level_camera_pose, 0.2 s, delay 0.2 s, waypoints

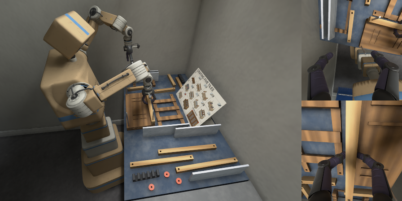R 2 746 789, 8 100 1, -98 8 -16, 22, tips 0 -20 147, 0 19 146. L -157 530 1021, 0 100 0, 39 0 -92, 100, tips 0 59 146, 0 -58 147. Base. Camera 821, 1 68 74, 100 -2 0
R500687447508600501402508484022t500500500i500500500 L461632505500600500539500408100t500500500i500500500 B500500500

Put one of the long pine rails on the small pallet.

R500687448508600501402508484007t500507498i500492498 Lt500501500
